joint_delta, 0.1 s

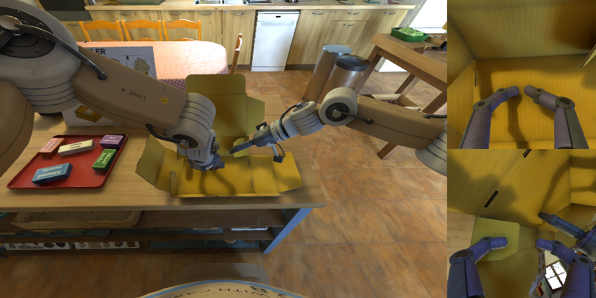R joints 80 31 -85 88 -45 9 16, 476 -41 61, 15 73 -67, -68 57 47, 44, tips 0 -30 130, 0 30 131. L joints 110 -7 -122 96 -59 -7 -78, 434 53 14, 38 0 -93, 0 -100 0, 7, tips 0 12 141, 0 -12 142. Torso joints 466. Base. Head 0 48. Camera 102 -1 484, 67 0 -75, 0 -100 0

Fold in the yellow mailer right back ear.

R489463492454513496487499t500500499i500500500 L492494495491502502496542t500525508i500481506 B500500500
